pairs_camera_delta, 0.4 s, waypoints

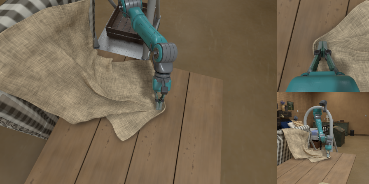R 89 63 674, -5 90 43, -100 -4 -3, 0. Camera 1463, 4 -45 -89

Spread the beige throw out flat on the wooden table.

position x=+50 y=+11 z=-4 rotation rx=-0.2 ry=-1.1 rz=-2.6
